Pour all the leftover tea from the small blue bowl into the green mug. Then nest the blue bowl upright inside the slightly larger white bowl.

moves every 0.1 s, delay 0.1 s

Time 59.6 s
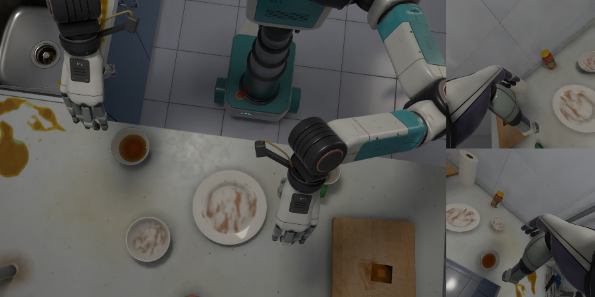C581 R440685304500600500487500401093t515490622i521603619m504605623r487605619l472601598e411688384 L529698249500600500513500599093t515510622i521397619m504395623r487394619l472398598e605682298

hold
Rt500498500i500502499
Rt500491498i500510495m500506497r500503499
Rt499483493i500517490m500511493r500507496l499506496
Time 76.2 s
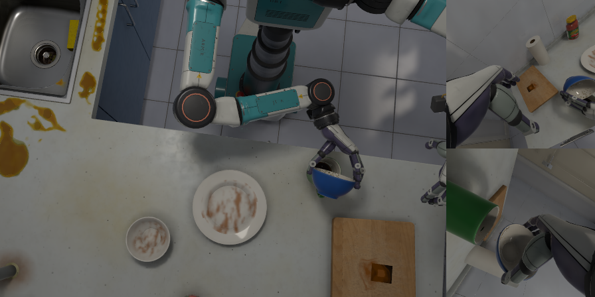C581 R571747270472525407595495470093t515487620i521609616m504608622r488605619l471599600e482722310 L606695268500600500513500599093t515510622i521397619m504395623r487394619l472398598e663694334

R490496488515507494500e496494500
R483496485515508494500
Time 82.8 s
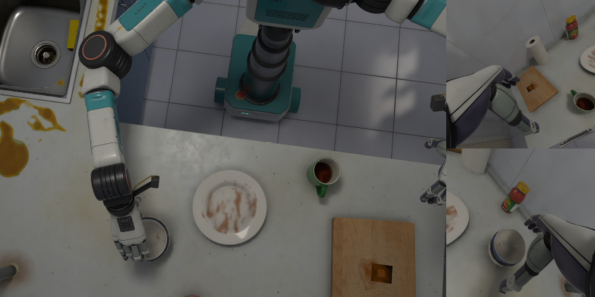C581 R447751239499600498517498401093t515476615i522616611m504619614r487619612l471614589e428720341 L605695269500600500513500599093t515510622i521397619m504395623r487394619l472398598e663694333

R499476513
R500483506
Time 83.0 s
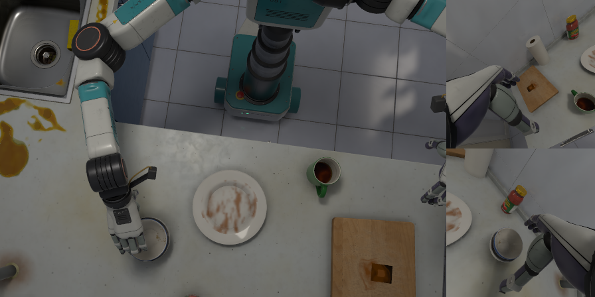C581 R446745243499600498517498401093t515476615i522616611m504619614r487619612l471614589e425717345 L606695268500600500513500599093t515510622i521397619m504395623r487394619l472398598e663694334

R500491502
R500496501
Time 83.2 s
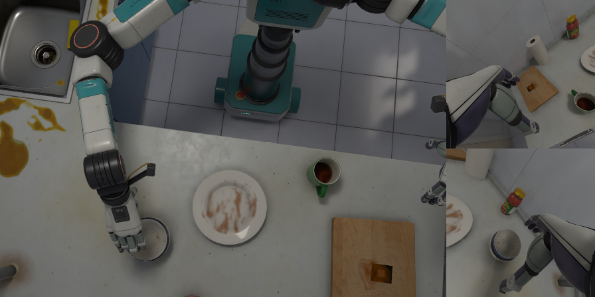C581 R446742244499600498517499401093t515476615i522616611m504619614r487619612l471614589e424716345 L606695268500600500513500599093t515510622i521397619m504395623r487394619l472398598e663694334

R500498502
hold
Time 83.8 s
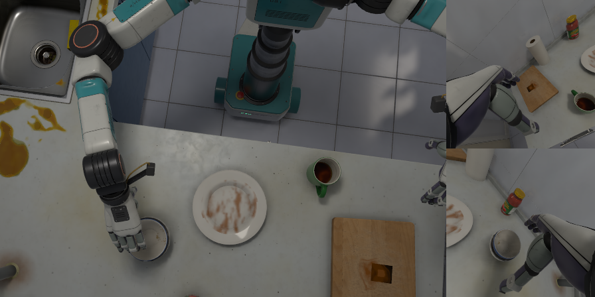C581 R446742244499600499517499401093t515476615i522616611m504619614r487619612l471614589e424715345 L606695268500600500513500599093t515510622i521397619m504395623r487394619l472398598e663694334

hold
hold
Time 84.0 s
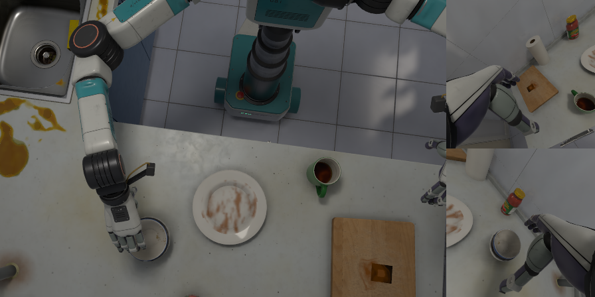C581 R446742244499600499517499401093t515476615i522616611m504619614r487619612l471614589e424715345 L606695268500600500513500599093t515510622i521397619m504395623r487394619l472398598e663694334

hold
hold
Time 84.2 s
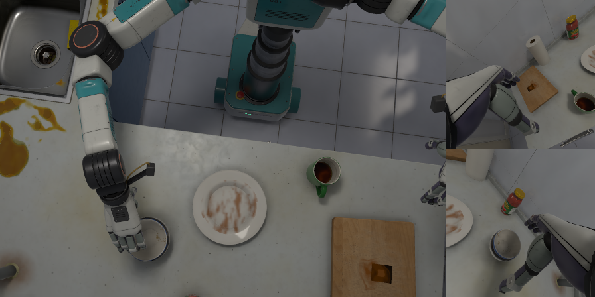C581 R446742244499600499517499401093t515476615i522616611m504619614r487619612l471614589e424715345 L606695268500600500513500599093t515510622i521397619m504395623r487394619l472398598e663694334

hold
hold
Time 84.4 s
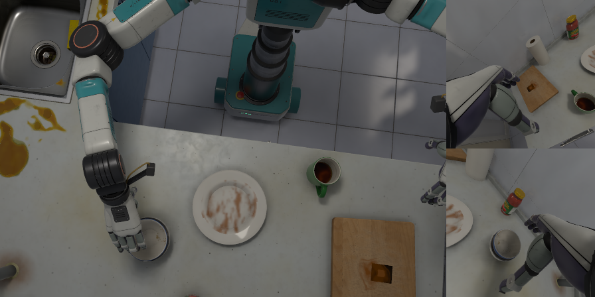C581 R446742244499600499517499401093t515476615i522616611m504619614r487619612l471614589e424715345 L606695268500600500513500599093t515510622i521397619m504395623r487394619l472398598e663694334

hold
hold
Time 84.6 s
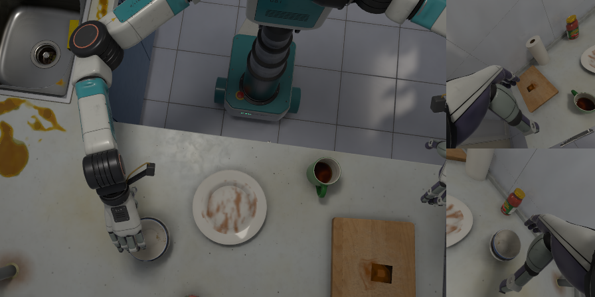C581 R446742244499600499517499401093t515476615i522616611m504619614r487619612l471614589e424715345 L606695268500600500513500599093t515510622i521397619m504395623r487394619l472398598e663694334

hold
hold
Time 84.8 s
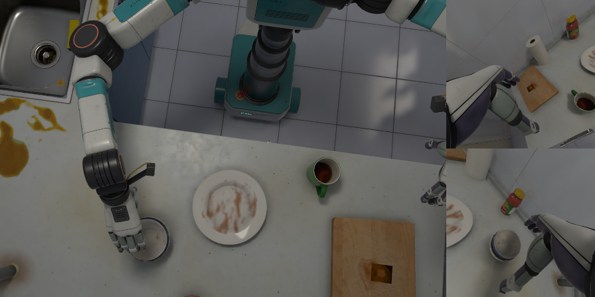C581 R446742244499600499517499401093t515476615i522616611m504619614r487619612l471614589e424715345 L606695268500600500513500599093t515510622i521397619m504395623r487394619l472398598e663694334

done
